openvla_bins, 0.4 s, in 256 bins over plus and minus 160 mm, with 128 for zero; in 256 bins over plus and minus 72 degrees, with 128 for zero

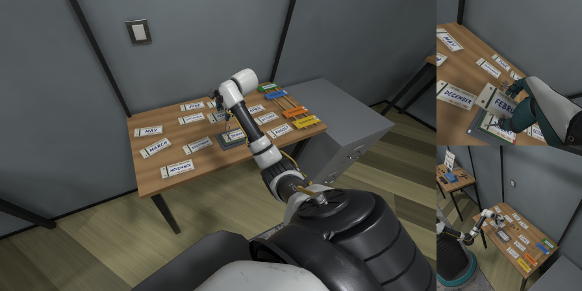R 23 -140 757, -1 64 77, -39 -71 59, 52, tips 14 12 125, 24 79 126, 7 79 125, -10 43 57, -22 41 52. Base. Head -34 49. Camera 662, 1 -64 -77

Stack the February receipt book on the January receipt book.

141 143 137 128 127 127 99 128 128 128 128 128 128 128 128 128 128 128 128 128 128 128 128 128 128 128 128
